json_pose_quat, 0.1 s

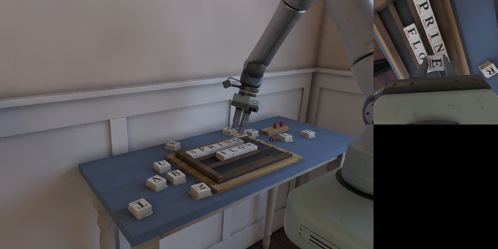R 516 -58 888, 0 26 -96, 96 -27 -7, 39. Base. Camera -154 639 1212, 78 -55 -31, -57 -82 1
{"arm": {"position": [0.516, -0.058, 0.888], "rotation": [0.106, -0.794, -0.593, -0.080], "gripper": 0.039}, "base": [0.000, 0.000, 0.000]}

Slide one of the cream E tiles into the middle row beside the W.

{"arm": {"position": [0.487, -0.103, 0.879], "rotation": [0.117, -0.729, -0.666, -0.107], "gripper": 0.030}}
